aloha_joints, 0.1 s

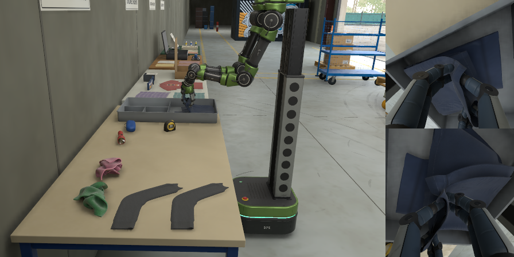R joints -13 14 85 12 -69 165, 566 -82 929, -17 0 -99, -87 -47 15, 0, tips 0 -17 143, 12 -1 144, -12 -1 146. L joints -17 16 82 11 -68 169, 566 42 928, -17 -1 -99, 86 -49 -15, 0, tips 0 14 143, 12 0 144, -12 0 146. Torso joints 760. Base. Camera 528 2371 1556, 1 -95 -32, -100 -1 2
[-0.301, 0.273, 1.432, 0.192, -1.180, 2.941, 0.00, 0.000, 0.014, 0.143, 0.012, 0.000, 0.144, -0.012, 0.000, 0.146, -0.226, 0.241, 1.479, 0.212, -1.204, 2.884, 0.00, 0.000, -0.017, 0.143, 0.012, -0.001, 0.144, -0.012, -0.001, 0.146, 0.760, 0.000, 0.000, 0.000]

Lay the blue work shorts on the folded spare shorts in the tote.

[-0.291, 0.348, 1.260, 0.179, -1.095, 2.945, 0.00, 0.000, -0.010, 0.130, 0.012, 0.016, 0.135, -0.012, 0.022, 0.133, -0.216, 0.323, 1.299, 0.212, -1.126, 2.874, 0.00, 0.000, 0.008, 0.131, 0.012, -0.018, 0.134, -0.012, -0.021, 0.132, 0.760, 0.000, 0.000, 0.000]
